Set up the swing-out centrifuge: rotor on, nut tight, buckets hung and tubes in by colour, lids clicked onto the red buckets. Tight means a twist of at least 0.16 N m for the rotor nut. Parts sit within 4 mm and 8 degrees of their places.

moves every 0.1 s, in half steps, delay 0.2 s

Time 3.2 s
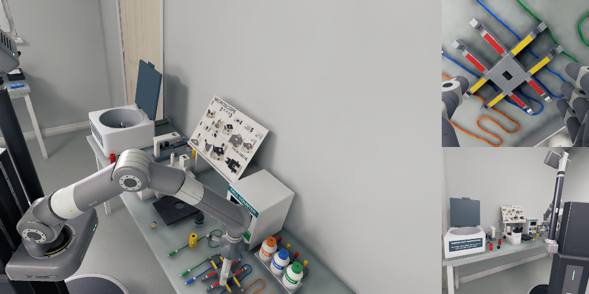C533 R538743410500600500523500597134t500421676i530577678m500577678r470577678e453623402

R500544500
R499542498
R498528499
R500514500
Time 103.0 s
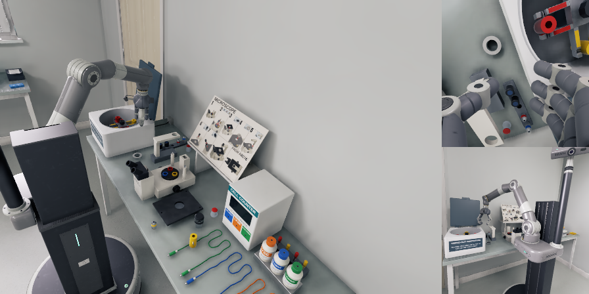C533 R407699605492600504485495599045t500465676i530533678m500533678r470533678e371599519

R552498403498550499500
R554500402498550499500
R556500403498550501500
R554500404498550501500
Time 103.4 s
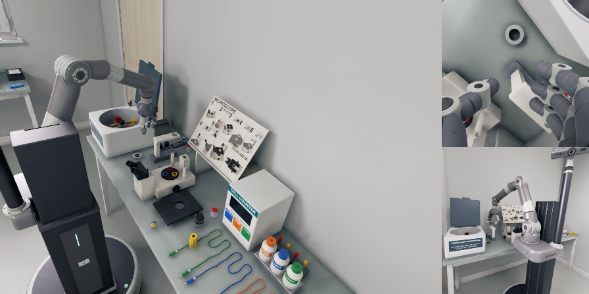C533 R419699584495600507523495597045t500465676i530533678m500533678r470533678e366593507

R554500404498548499500
R554500404498548499500
R554500404498550499500e497492468
R556500403498550499500
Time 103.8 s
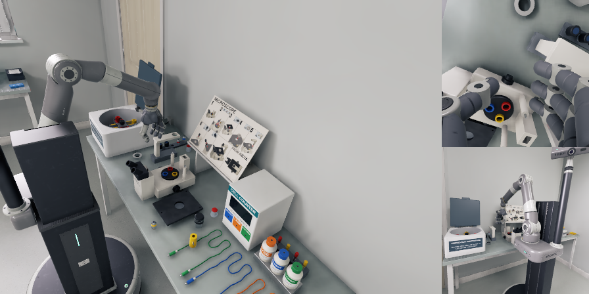C533 R432699560498600507561495579045t500465676i530533678m500533678r470533678e363590500

R554500404498548499500
R554500404498548499500
R554500404498550499500
R554500404498550501500
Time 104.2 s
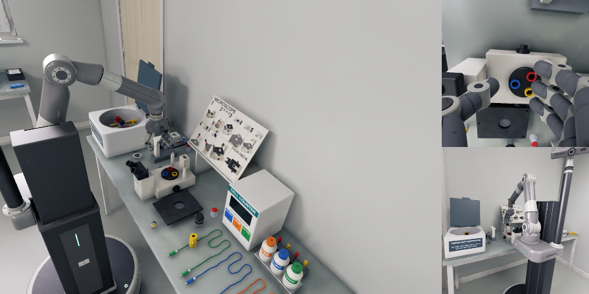C533 R443699541501600507584496555045t500465676i530533678m500533678r470533678e363589494

R555500406498550501500e513504501
R555502406498550499500e514506506
R555500406498548499500e520506505
R554500404498548499500e526508505
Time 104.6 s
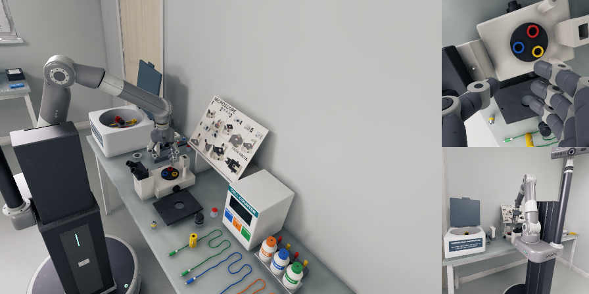C533 R457699518503600505599496514045t500465676i530533678m500533678r470533678e366590494

R556500401498550499500e532512510
R554500404498550501500
R555500406498550501500
R556500403498550501500e549522518
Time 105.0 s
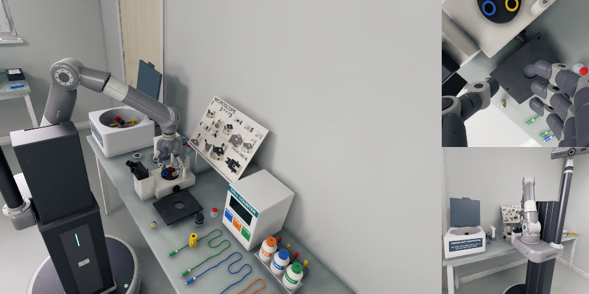C533 R469699496504600502597497476045t500465676i530533678m500533678r470533678e373593495

R554500404498548499500e553526519
R555500406498548499500e559534519
R554506404498550501500e569542516
R556518403498550501500e578552518
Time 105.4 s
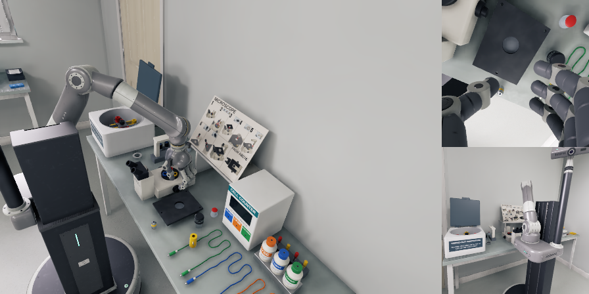C533 R480699478504600500584497446045t500465676i530533678m500533678r470533678e386599499

R556538403498550501500e585562507
R555564406498548501500
R553586406498548499500
R550598411498546499500
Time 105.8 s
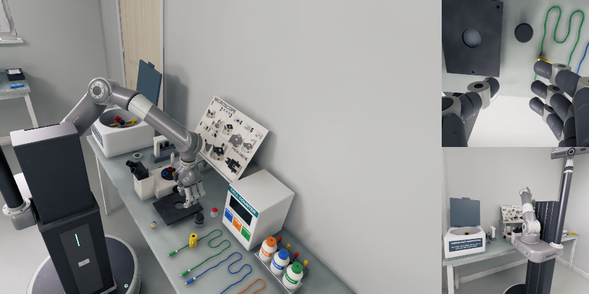C533 R494710454501600498554497416045t500465676i530533678m500533678r470533678e405613499

R540598429499536498500
R525592456499522498500e553572498
R511574480499512498500e536562519
R503548497e519538522
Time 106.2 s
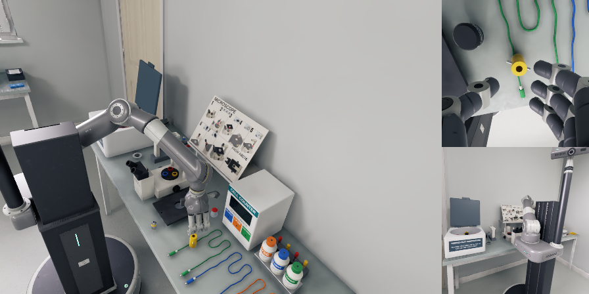C533 R501728441500600497533497406045t500465676i530533678m500533678r470533678e421631495

R500522500e506516515
Re500504508
R501502502
hold
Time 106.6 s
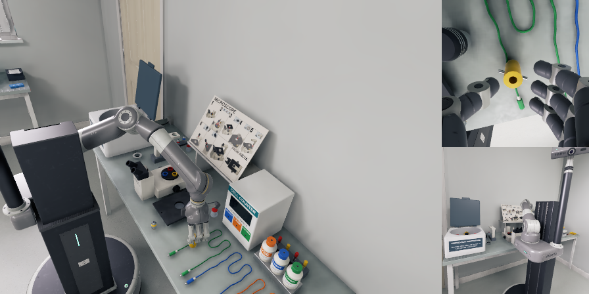C533 R501734440501600497531497405045t500465676i530533678m500533678r470533678e424636498

hold
R498500501499506498500
R499502502499516498500e505516519
R497506503500536500500
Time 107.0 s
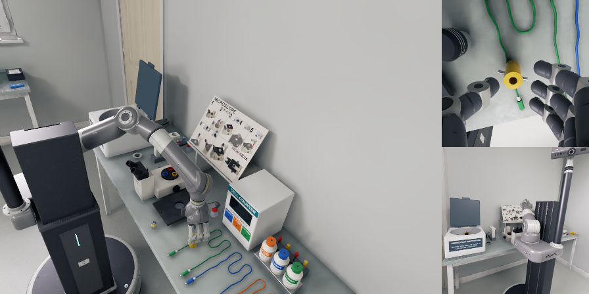C533 R501735440501600496530496405045t500465676i530533678m500533678r470533678e424636498

R497512505498552501500e510534528
R499520502498550501500e511536524
R499530502500538500500
R500528500500520500500
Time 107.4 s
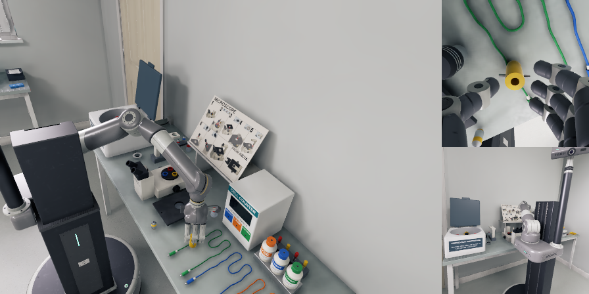C533 R501738441500600496494496400045t500465676i530533678m500533678r470533678e426643504

R498518499t500504500i500496500m500495500r500496500
R498508501t500512500i500488500m500488500r500488500
Rt500508500i500493500m500493500r500493500
Rt500503499i500498499m500498499r500499499
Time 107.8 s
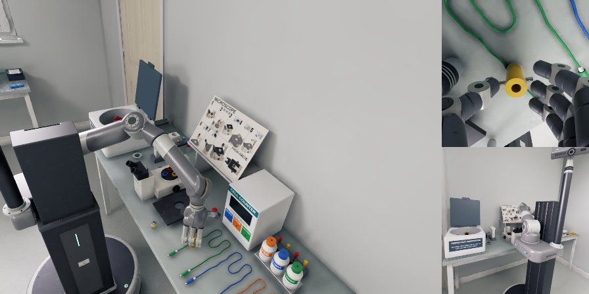C533 R501742441499600496489495401037t500468676i530529678m500529678r470529678e427646504

Rt500506498i500497499m500496499r500497499
Rt500510497i500495499m500494498r500495499
hold
Rt500507498
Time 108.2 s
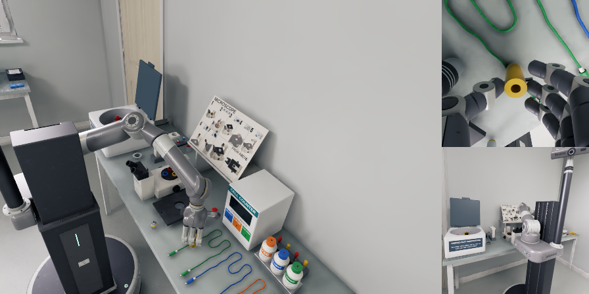C533 R501742441499600495489495401027t500475675i530522677m500525678r470523677e427646504

Ri500498500m500492498r500498500
Rm500491498
hold
R500498500t500509498i500498500m500489498r500498500
R501490502t500515494i500494498m500486496r500495498
R495478505500498500500t500517494i500494498m500485496r500494498
R481448522500486500500m500484495
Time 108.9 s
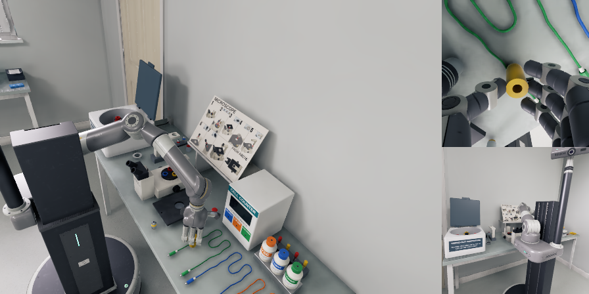C533 R501741441499600496489495401026t500477675i530518677m500526679r470519676e427646504

R464420541500476500500t500514496r500498500
R447400564500464500500t500511496i500500501m500486496r500500501
R435392578500454500500t500509497i500502501r500502501
R428386584500450500500t500506498i500503501m500488497r500503501
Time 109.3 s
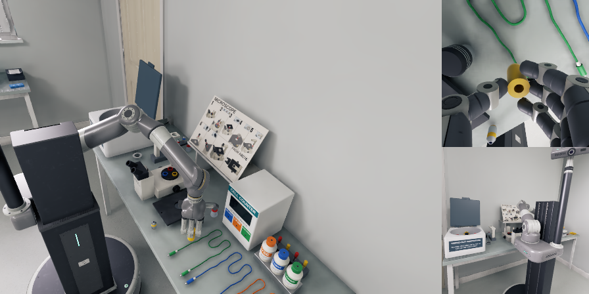C533 R495729448501600495502495400026t500478675i530514675m500527679r470515675e417631511

R426386585501450502500t500504499i500503501m500489498r500504501
R426390585499450504500t500503499i500504501m500490498r500504501e383412518
R427396587499450504500t500502499e381422506
R429418586501452504500t500502499m500492498r500502501
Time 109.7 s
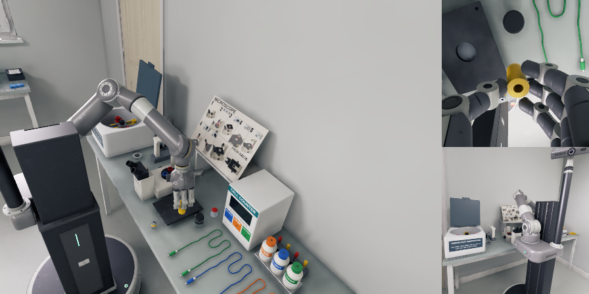C533 R480704466504600496538495408026t500477675i530517676m500527679r470518676e391609518

R429442582501452504500t500503499m500491497
R433470579499452502500t500506498m500490497
R435488578499454502500t500507498i500499500r500499500
R438498575501456504500
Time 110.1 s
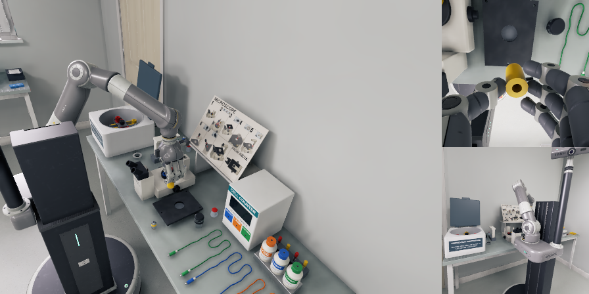C533 R465688484505600497569494428027t500475676i530519677m500525679r470520677e367595513

R443500570501460504500
R443500566501462502500e449472414
R443498566500462500500t500506498m500491498e459474391
R445498563501462502500e479482386
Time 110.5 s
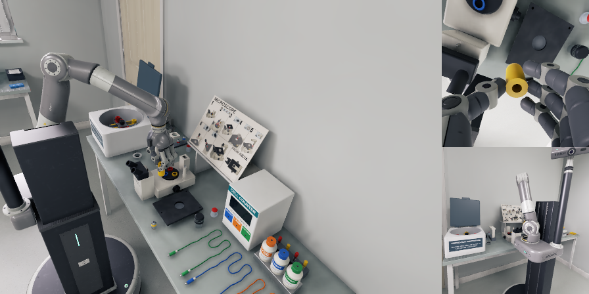C533 R452688500505600498588495453026t500476676i530518677m500525679r470519677e353588500

R441500570501460502500t500505499i500501500m500492498e496492387
R437498578500456500500r500501500
R428500584501450502500t500504499
R428498584501450502500
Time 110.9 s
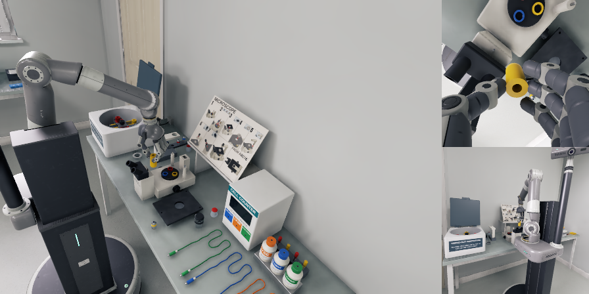C533 R437688517506600499599494487027t500476676i530519677m500526679r470519677e350586475

R429500586501450502500t500504499
R428500584501452502500
R429500586501452502500
R430500586502450501500
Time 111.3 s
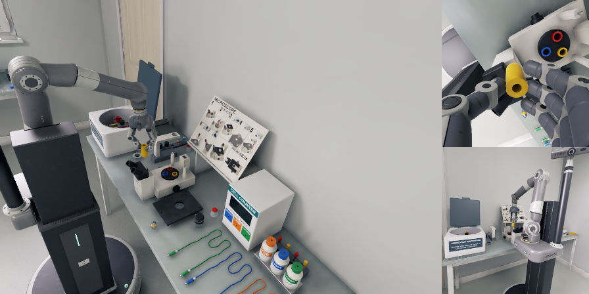C533 R423688534505600501598495520027t500476676i530519677m500526679r470520677e351587470

R430500584502450499500
R430498584502452499500t500504499
R430498586501452502500i500501501
R430500586501450502500
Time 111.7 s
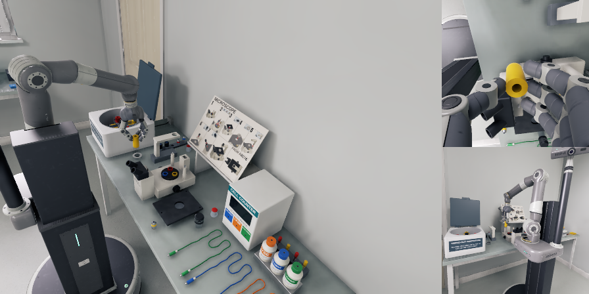C533 R407688553505600503583494555027t500475676i530519677m500526679r470520677e350586475

R430500584501450502500
R430498584502452501500t500503499m500493498r500501500
R430500584502452501500
R430500586502450499500
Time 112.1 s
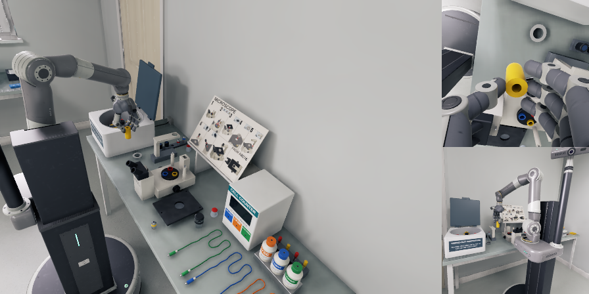C533 R392687571503600504557495582027t500475676i530520678m500525679r470520677e346586488

R430498586502450499500
R430498584501452502500m500492498
R432500583501452502500t500504499
R432500585502450499500
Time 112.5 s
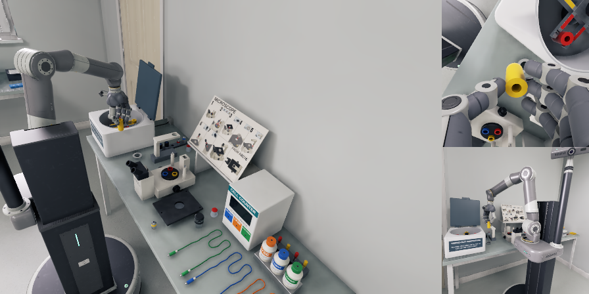C533 R376687590501600505522495597027t500475676i530520678m500525679r470521677e338588502

R432502585502450499500
R432504585502452501500
R434518583502454501500e469532567
R440542575501456502500
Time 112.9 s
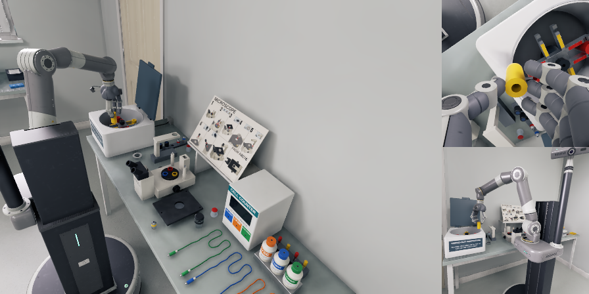C533 R358688611499600505480495598027t500475676i530520678m500525679r470521677e332593517

R453564557502466499500
R474574534502480499500
R489562513502492501500
R499540504
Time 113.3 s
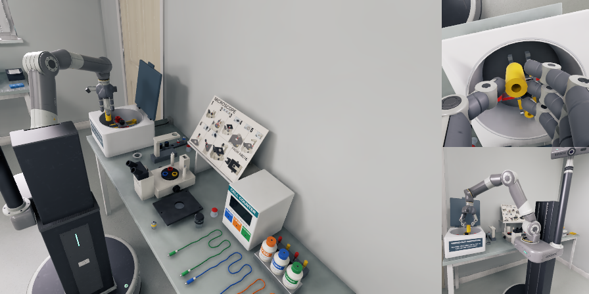C533 R348698623498600504457496590027t500475676i530520678m500525679r470521677e326600530

R502518499
R502506499
R502500499
hold
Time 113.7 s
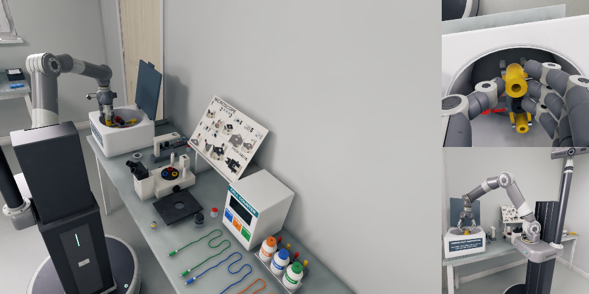C533 R347706624497600505455495589027t500475676i530520678m500525679r470521677e326602532

hold
hold
R502504501
R505508503498502501500
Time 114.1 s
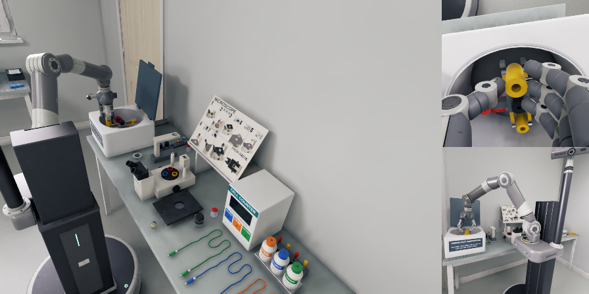C533 R348706624497600505455494589027t500475676i530520678m500525679r470521677e326601532

R502516501
R500524500
R500530500
R500532500
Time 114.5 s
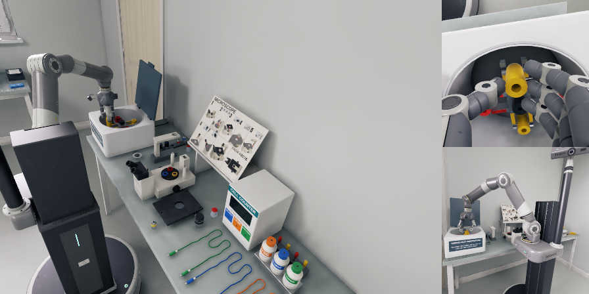C533 R348710625497600504456495590027t500475676i530520678m500525679r470521677e326603534

R500534500
R500532500
R500528500
R500524500
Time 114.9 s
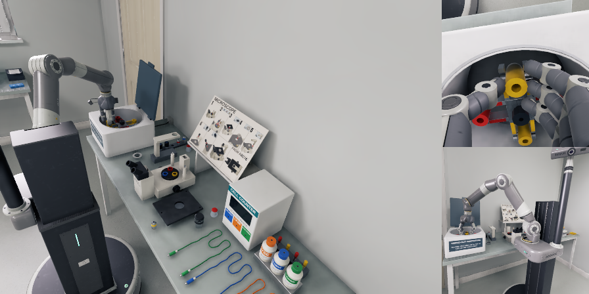C533 R348716625497600504456495590027t500475676i530520678m500525679r470521677e326605537

R499516498
R499508498
hold
hold
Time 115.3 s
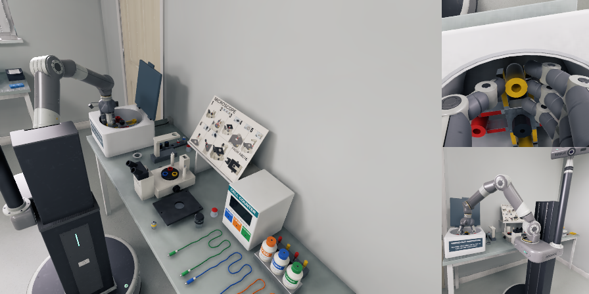C533 R348721625497600504456495590027t500475676i530520678m500525679r470521677e325606538

hold
hold
R500502500t500502499m500497499
Rt500501500m500499500
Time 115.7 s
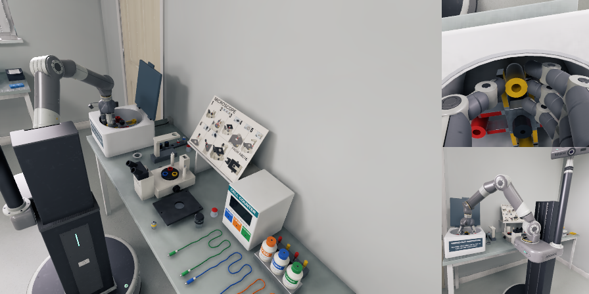C533 R348721625497600504456495590027t500475676i530520678m500525679r470521677e325606538

Rt500498500i500502500m500501500r500502500
Rt500497500i500503500m500502500r500503500
Rt500495500i500505500m500504499r500505500
Rt500491500i500509500m500507499r500508500
